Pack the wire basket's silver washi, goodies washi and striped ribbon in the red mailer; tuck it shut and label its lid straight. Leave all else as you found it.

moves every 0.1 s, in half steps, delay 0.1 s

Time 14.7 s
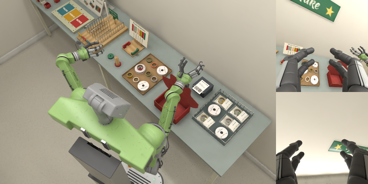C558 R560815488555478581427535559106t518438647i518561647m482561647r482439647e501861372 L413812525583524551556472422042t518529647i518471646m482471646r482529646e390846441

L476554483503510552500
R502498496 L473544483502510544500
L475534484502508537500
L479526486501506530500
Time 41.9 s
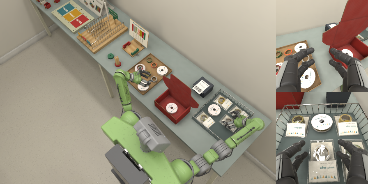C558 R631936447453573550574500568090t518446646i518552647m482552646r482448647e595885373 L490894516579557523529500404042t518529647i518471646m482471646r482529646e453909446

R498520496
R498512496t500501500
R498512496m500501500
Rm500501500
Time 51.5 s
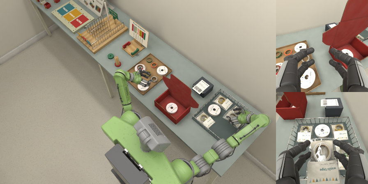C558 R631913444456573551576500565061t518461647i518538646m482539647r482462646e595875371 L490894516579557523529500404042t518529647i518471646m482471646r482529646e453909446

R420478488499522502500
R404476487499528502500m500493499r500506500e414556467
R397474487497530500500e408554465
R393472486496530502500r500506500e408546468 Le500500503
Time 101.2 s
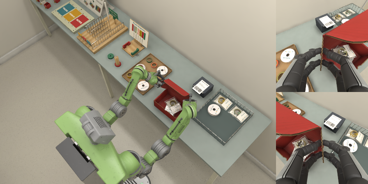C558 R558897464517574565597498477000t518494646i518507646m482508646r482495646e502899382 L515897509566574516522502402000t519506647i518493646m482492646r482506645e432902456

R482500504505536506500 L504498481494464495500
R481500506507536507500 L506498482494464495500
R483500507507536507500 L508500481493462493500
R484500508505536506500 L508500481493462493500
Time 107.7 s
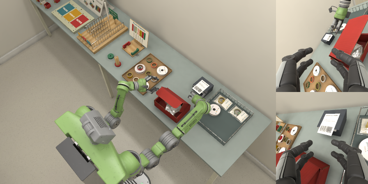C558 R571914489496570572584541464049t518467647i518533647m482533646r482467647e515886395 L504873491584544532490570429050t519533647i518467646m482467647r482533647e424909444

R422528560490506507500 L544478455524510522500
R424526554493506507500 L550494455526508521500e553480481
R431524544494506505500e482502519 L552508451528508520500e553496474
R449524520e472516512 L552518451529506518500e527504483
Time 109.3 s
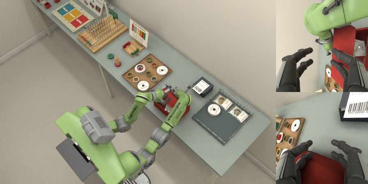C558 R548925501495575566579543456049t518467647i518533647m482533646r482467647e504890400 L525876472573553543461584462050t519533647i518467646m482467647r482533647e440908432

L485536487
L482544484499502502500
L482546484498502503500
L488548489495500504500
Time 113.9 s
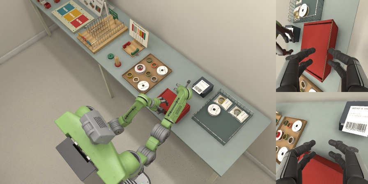C558 R551913502503579561590525463032t518476646i518525646m482526646r482475646e504882404 L513911469557580519452551429031t519523647i518476647m482465647r482523647e427914434

R515494496491484469500t500498501i500501501m500500501r500500501 L486474544471480489500t500495500i500505500r500494500
R513496495491484469500t500496501 L486478544474480489500t500495500i500505500r500494500
R512496494491482469500 L484478543474478489500t500495500i500505500r500494500
R512494494491484469500 L485478541472478487500t500495500i500505500r500494500
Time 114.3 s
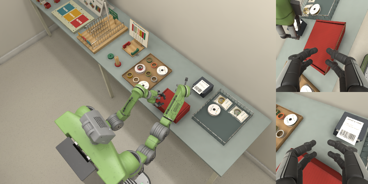C558 R555912502515581556597500475031t518476647i518523647m482524647r482477646e503882406 L510906479561578512469537413019t519517647i518482647m482465647r482516647e425909440

R512496494489484467500 L487478542474478489500t500495500i500505500r500494500
R512496494489484467500 L488480543474478489500t500495500i500505500r500494500
R512496494491484469500 L490482542473478490500t500495500i500505500r500494500
R512496494491482469500 L492484539473478493500t500495500i500505500r500494500
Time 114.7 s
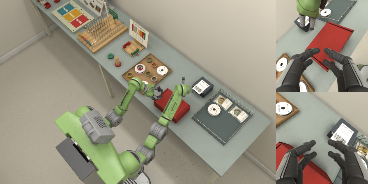C558 R558911501526581553596478486031t518476647i518523647m482524647r482476646e501884406 L508902487566575507485522404008t519511647i518487647m482465647r482510647e424906444

R515496493491482469500e492522501 L495486534472478495500t500495500i500505500
R515498493491484469500e493526503 L498488530472478497500t500496500i500505500r500498499
R515498493491484469500 L500492527472478502500t500498499i500504498m500504499r500496498
R515496493491484469500 L504496525472478505500t500493496i500512494m500514497r500489494
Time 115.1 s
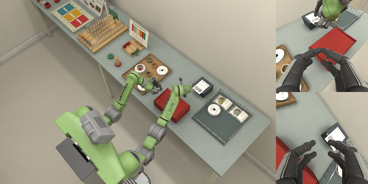C558 R562911500540576551588452503031t518476647i518523647m482524647r482476646e498890406 L507899496567574501504498400000t519506647i518492647m482465647r482504647e424899451

R512498494491484469500 L508498520472480505500t500498499i500504499m500504500r500501500
R512498494489484467500 L510502517473480507500t500499500m500503501r500504502
R513496492491484469500 L512504514472480512500i500503500m500502501
R515496493491484469500 L516506512472482512500t500498500e523466526
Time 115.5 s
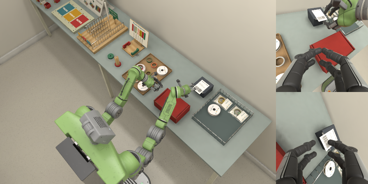C558 R565910499551569551573434518031t518476647i518523647m482524647r482476646e496895405 L509899501564577494520477405000t519506647i518493647m482472646r482503646e427892456

R515498493491484469500 L516506512473482513500m500504500e525470528
R513498492489484470500 L516506512473482513500m500504500
R513498492491484471500 L516506509472482512500m500504500
R510498493494488478500 L515508511471482513500m500504500
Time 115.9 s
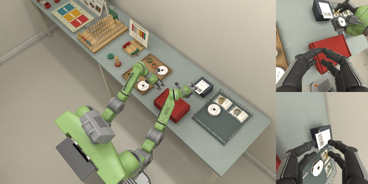C558 R569910498559561553553421532031t518476647i518523647m482524647r482476646e495901403 L513901504557581485535460416000t519506647i518493648m482477646r482504647e432884462

R506498495494492484500 L515506511473482513500m500504500
R504498495497496490500 L508502506485488507500m500504500
Lm500504500
R500496497 Lm500504500
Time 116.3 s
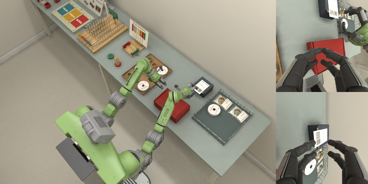C558 R570910498562556554542417537031t518476647i518523647m482524647r482476646e494903402 L515903506553582478547450427000t519506647i518493648m482482646r482504647e435879465

Lm500504500
Lm500504500
Lm500504500
L501500498m500504500
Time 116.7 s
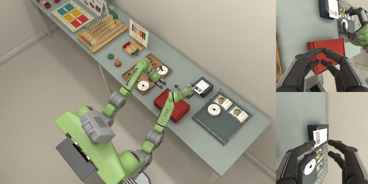C558 R570909498563556554542417537031t518476647i518523647m482524647r482476646e494903402 L515902506553582478547450427000t519506647i518493648m482487646r482504647e434880465

R501498498 L501500496m500504500
L501498496m500504500
Lm500505500
Lm500505500
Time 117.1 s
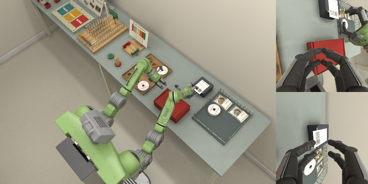C558 R571909498563556554542417537031t518476647i518523647m482524647r482476646e495902402 L515903506553582478547450427000t519506647i518493648m482490647r482505647e435880465

Lm500501499r500498499
Lt500495498i500507497m500504498r500494498
Lm500504498r500494497
Lt500495498i500508497m500505498
Li500507497r500495498
Lr500495498
hold
Lt500496498
Li500506497
hold
R500500497t500502500i500498500m500498500r500501500 L500498497499500502500
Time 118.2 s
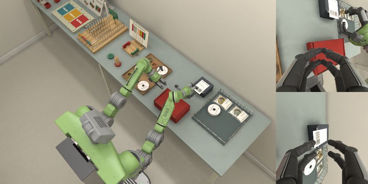C558 R571909498563556554542417537031t518476647i518523647m482524647r482476646e494903402 L515903506553582478547450427000t519505647i518493647m482492647r482504647e435880465

R503508500 L503502502489494505500
R505518504t500507498i500491497m500490497r500509497 L511506508479488509500t500497498e520478527
R509532509t500504500i500497500m500496500r500503500 L515508511475484511500e524478532
R512546514t500505499i500494499m500493499r500506499 L515506511475484511500m500504498e523478529
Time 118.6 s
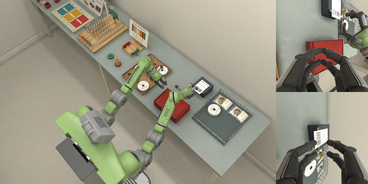C558 R572914499563556554543417537020t518482646i518518645m482518646r482482645e495903402 L518904507550582471555444438000t519506647i518493647m482492647r482504647e438876469

R518548516t500499501i500502501m500501501r500498501e505500506 L510504507480486510500e519484526
R522542518i500501501r500499501e512488511 L505502504487490508500i500505498e513488519
R520532517i500502501e514482515 L503498500493494503500
R517522514 L500498497t500497498r500496498
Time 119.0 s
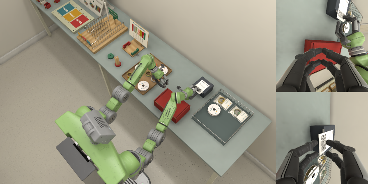C558 R577923504563556554543417537022t518481647i518519647m482518646r482481646e497902405 L519905509548581465563441449000t519506647i518493647m482491646r482504647e441873473

R515514511
R511508508
R506504502
hold
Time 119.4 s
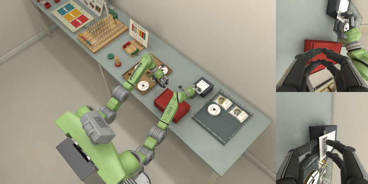C558 R579926506563556554542417537022t518481647i518519647m482518646r482481646e499899407 L519905509548581465563441449000t519506646i518493647m482492646r482504646e440873473

hold
Li500504498
hold
Lt500497498
Rt500505500i500496500m500496500r500504500
Ri500495500r500505500
Rt500505500i500495500m500495500r500505500
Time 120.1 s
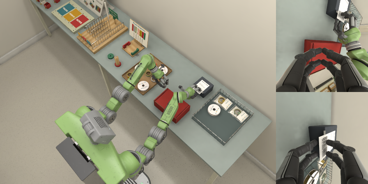C558 R579926506563556554542417537020t518482647i518518647m482518646r482481647e499899406 L519905509548581465563441449000t519506646i518494646m482492646r482504646e440873473

Rt500505500i500495500m500495500r500505500 Lm500503498
Rt500505500i500495500m500495500r500505500 Lt500498499
Rt500505500i500495500m500495500r500505500
Rt500505500i500495500m500495500r500505500
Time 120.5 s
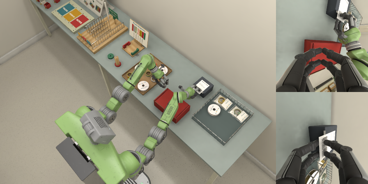C558 R579926506563556554542417537005t518490647i518511647m482511647r482488647e499899406 L519905509548581466563441449000t519507646i518494646m482491646r482504646e440873473

Rt500505500i500495500m500495500r500505500 Lr500497498
Rt500501500i500500499m500500499r500505500
Rt500504498i500494497m500494497r500504498
Rt500508496i500487494m500487494r500510495
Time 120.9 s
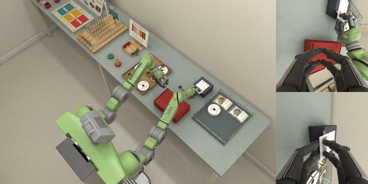C558 R579926506563556554542417537001t518492647i518510647m482510647r482492647e499899406 L519905508548581466563441449000t519507646i518494646m482491646r482504646e440873473

Rt500511494i500481491m500482491r500515492
R498498496
R493492493m500483492
R488480486501500498500
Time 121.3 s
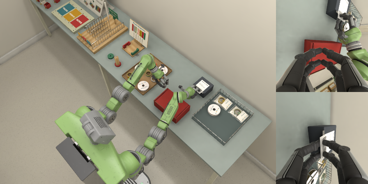C558 R579925506563556554542417536000t518495646i518508646m482508646r482494646e499899406 L519905509548581465563441449000t519507646i518494646m482491646r482504646e440873473

R476464478504500495500
R470450473510500490500
R473448476518500481500m500485493r500512494
R472454477523500475500
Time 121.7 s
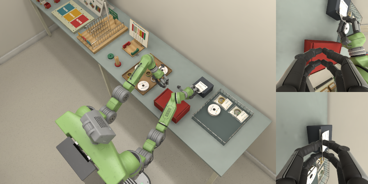C558 R575917502566549557537413532000t518495645i518507646m482507646r482495645e494907401 L519905508548581466563441449000t519507646i518494646m482491646r482504646e440873473

R467458474524500470500
R451462465523498472500
R428470456520498480500
R411482449513498485500
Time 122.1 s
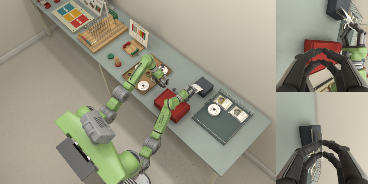C558 R566908496572526564519403517000t518495645i518507646m482506646r482495645e484921390 L519905509548581465563441449000t519507646i518494646m482491646r482504646e440873473

R405492447508498489500
R405500447506498495500
R404504448505498496500
R406504450502498497500
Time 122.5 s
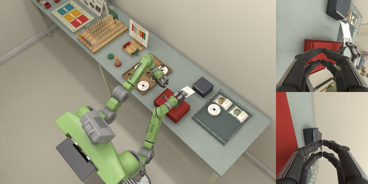C558 R545907485572518567513402512000t518495645i518507646m482506646r482495645e473931377 L519905509548581465563441449000t519507646i518494646m482491646r482504646e441873473

R410504450502498497500
R421502456502498497500
R438502466502498497500
R461500479
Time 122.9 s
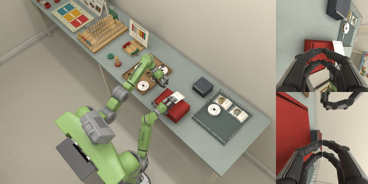C558 R529908476572515568511401511000t518495645i518507646m482506646r482495645e466935367 L519905509548581465563441449000t519507646i518494646m482491646r482504646e441873473

R481500492
hold
hold
hold
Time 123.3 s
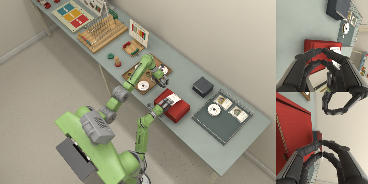C558 R524908473571514568510401510000t518495645i518507646m482506646r482495645e464936364 L519905509548581465563441449000t519507646i518494646m482491646r482504646e441873473

R498508496 L507500487502500501500
R497518498499500502500 L516504477502500504500
R497530498496500505500 L527508463504500505500
R497536498494500508500 L534508453504500505500
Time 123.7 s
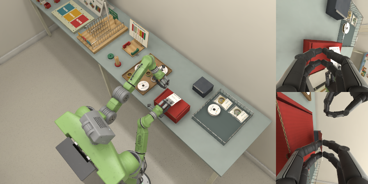C558 R523911473571515568511401511000t518495645i518507646m482506646r482495645e464936363 L522906506546582466564443449000t519507646i518494646m482491646r482504646e443873470

R497526498486500517500 L541510446505500506500
R495512496478500524500 L544512443507500507500e534514473
R496506495475500524500 L545512441507502507500
R496506495479500522500 L542514444505500506500
